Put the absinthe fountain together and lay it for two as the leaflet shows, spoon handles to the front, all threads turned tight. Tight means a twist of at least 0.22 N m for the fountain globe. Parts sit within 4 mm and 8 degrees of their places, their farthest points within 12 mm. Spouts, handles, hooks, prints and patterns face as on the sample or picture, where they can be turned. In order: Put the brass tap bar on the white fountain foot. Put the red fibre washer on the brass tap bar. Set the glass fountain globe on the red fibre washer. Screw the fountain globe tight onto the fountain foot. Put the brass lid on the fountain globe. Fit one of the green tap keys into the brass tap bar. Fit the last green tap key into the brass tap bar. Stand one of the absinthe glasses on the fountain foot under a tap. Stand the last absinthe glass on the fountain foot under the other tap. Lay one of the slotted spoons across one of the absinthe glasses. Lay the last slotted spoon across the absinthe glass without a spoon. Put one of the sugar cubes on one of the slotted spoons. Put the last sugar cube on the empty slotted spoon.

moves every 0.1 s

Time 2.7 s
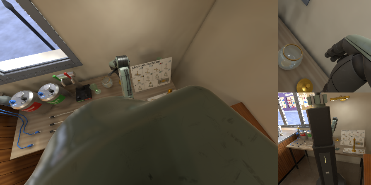C566 R450667368500600500438500578115t519487648i527625649m505626650r484626645e486658278 E462566

hold
E510492
E534472
E561450
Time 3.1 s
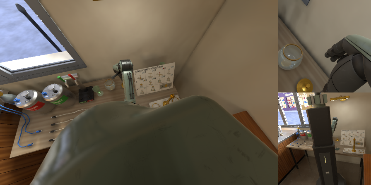C562 R461667371500600500444500583115t519487648i527625649m505626650r484626645e489659278 E466563

E575439
E566446
E541466
hold
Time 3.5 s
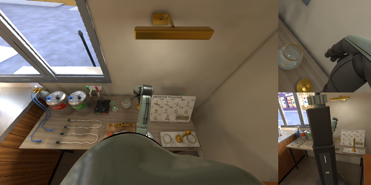C550 R497671373500600500467500594115t519487648i527625649m505626650r484626645e500662276 E481551

hold
hold
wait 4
Ri501500500r500494501
Ri502500500m501500500r500468498
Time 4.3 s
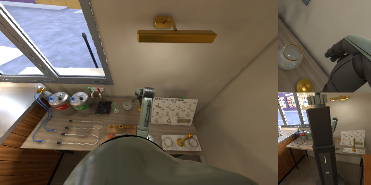C550 R498671373500600500468500595115t519487648i528625649m505626650r484625646e501662276 E482550

Ri503500500m502500500r501431472
Rm503500500r503434442
Rr505466444
Rr502492469
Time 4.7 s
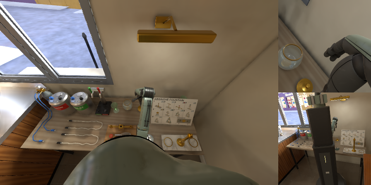C550 R499671373500600500468500595115t519487647i530625649m508626650r487549592e501662276 E482550

hold
Rr500500495
R500499500
R500493500e500493500
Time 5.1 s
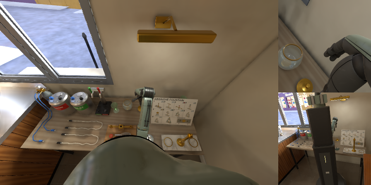C550 R498671373500600500468500595115t519487647i530625649m508626650r487548581e501662276 E482550

R500484500r500500499e500484500
R500478500e500479501
R500475500e500478502
R500475500e500478502
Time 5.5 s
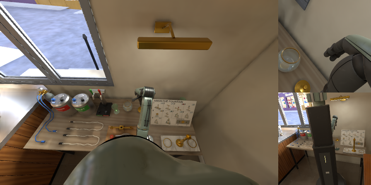C550 R499670373500600500468500595115t519487647i530625649m508626650r487548580e501662276 E482550

R500478500e500479501
R500482500e500480499
R500488500e499482496
hold
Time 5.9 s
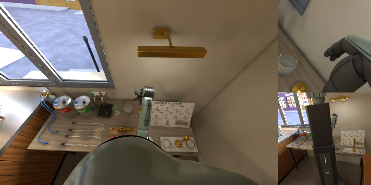C550 R499671373500600500468500595115t519487647i530625649m508626650r487548580e501662276 E482550

hold
hold
hold
hold
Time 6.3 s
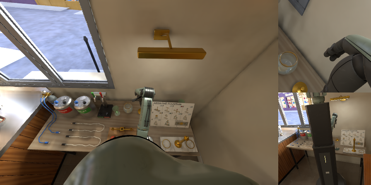C550 R499672373500600500468500595115t519487647i530625649m508626650r487548580e501662275 E482550

B500500498
B502500490
B505500476
R501500500 B508500463
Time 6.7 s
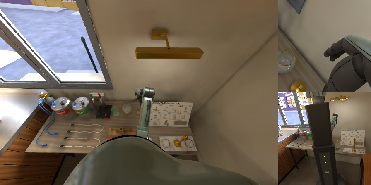C549 R499671373500600500468500595115t519487647i530625649m508626650r487548580e501663276 E482550

B511500453
B512499446
R501500501 B512499443
B512499445
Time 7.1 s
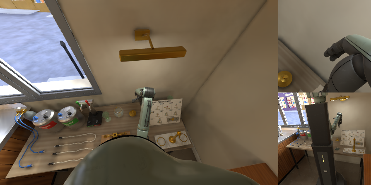C550 R499672373500600500468500595115t519487647i530625649m508626650r487548580e501662275 E482550

B511499450
B510500458
B507500469
B504500481
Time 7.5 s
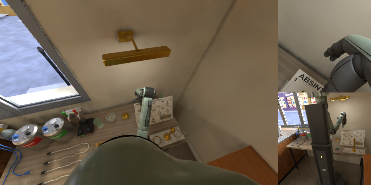C550 R499672373500600500468500595115t519487647i530625649m508626650r487548580e501662275 E482550

R499499499 B499500493
R498499498 B489500500
B474500501
B462500500
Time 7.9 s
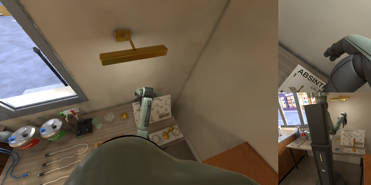C550 R499672372500600499468501595115t519487647i530625649m508626650r487548580e502662273 E482550

R502497495 B454500500
B453500500
B457500500
B467500500
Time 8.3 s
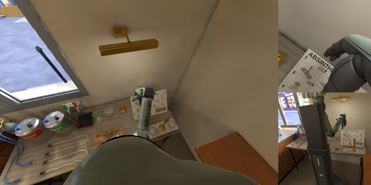C549 R498671373500600500468499595115t519487647i530625649m508626650r487548580e500663277 E482550

B479500500
hold
hold
hold
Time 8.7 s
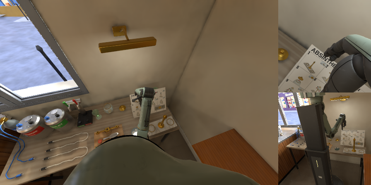C550 R498671373500600500468500595115t519487647i530625649m508626650r487548580e501663276 E482550

hold
hold
hold
hold
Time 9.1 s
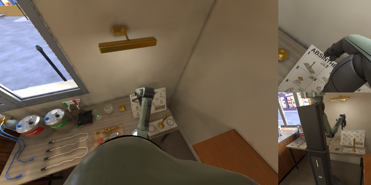C549 R498671373500600500468500595115t519487647i530625649m508626650r487548580e501663276 E482550

hold
R494504498t500501500i500497501m500499500
R487508494t500504501i500493501m500496500
R478513489t500507501i500490501m500492500
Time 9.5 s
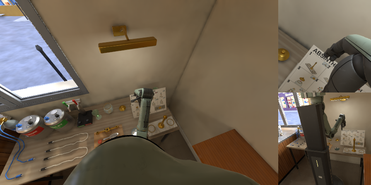C550 R496673371500600500468500595115t520489648i530621650m508624650r487548580e500663273 E482550

R471518486t500509501i500490500m500490500
R465522484499501499500t500510500i500491499m500490500
R461524483t500510500i500490500m500490500
R460525481t500510500i500490500m500489500
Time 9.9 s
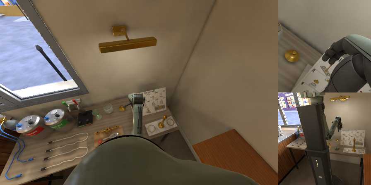C550 R481682365501600499469501595089t520501649i530607650m508611650r487548580e495666263 E482550

R460526480t500511500i500490500m500489500
R460526480499500500500t500511500i500490500m500489500
R460525480t500510500i500496500m500494500
R460525480t500503500i500496500m500495500
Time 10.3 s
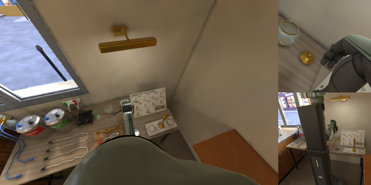C550 R463694356502600498470503595063t520515649i530596650m508598650r487548580e493668252 E482550

R460526480t500503500m500496500
R460526480t500501500i500499500m500499500
R461525479t500510499i500495499m500495499r500500498
R461524479t500502500i501500500m500499500r499500500
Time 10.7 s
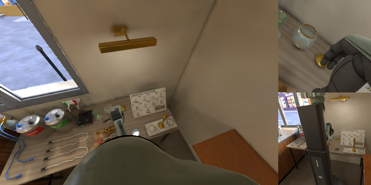C550 R446705347502600498470503595055t520519649i530593650m508594650r487548579e494668245 E482550

R460525478r500500501
R460524478501500502500i500502500r500500501
R460524478501499502500
R462526479
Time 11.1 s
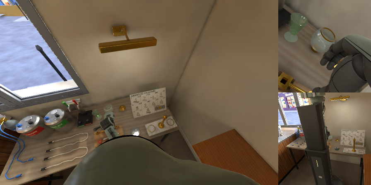C550 R428716337501600499469501595055t520519649i531593650m508594650r486548580e495668243 E482550

R465528481
R475530486501500501500
R485531492
R494525496
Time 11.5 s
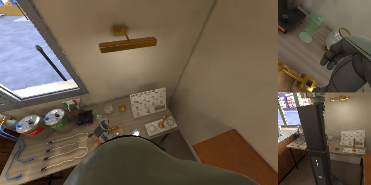C550 R417729330501600500469500595055t520519649i531593650m508594650r486548580e493668245 E482550

R499517499
R501508500
hold
R500500500
hold
